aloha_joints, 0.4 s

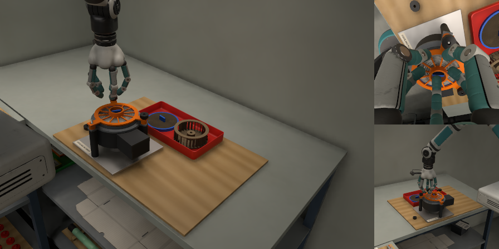R joints -22 38 102 0 40 102, 559 202 185, 0 0 -100, 17 -99 0, 40, tips 0 -28 147, 26 -9 146, 16 23 147, -16 23 147, -26 -9 146. Torso joints 849. Base. Camera -59 -485 652, 71 46 -53, 58 -81 7
[-0.385, 0.656, 1.787, -0.004, 0.699, 1.786, 0.25, 0.000, -0.028, 0.147, 0.026, -0.009, 0.146, 0.016, 0.023, 0.147, -0.016, 0.023, 0.147, -0.026, -0.009, 0.146, 0.849, 0.000, 0.000, 0.000]

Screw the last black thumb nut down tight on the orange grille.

[-0.513, 0.725, 1.695, 0.003, 0.724, 1.024, 0.25, 0.000, -0.028, 0.147, 0.027, -0.009, 0.146, 0.017, 0.022, 0.147, -0.016, 0.023, 0.147, -0.027, -0.009, 0.146, 0.849, 0.000, 0.000, 0.000]
